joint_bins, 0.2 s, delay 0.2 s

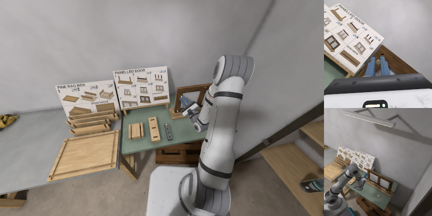R joints 11 40 139 -39 -100 -43, 574 44 258, 86 47 18, 24 -70 68, 12. Torso joints 535. Base. Camera 3 155 766, 68 4 -73, 6 -100 0

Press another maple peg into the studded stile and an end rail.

127 128 126 128 125 127 0 128 128 128 128
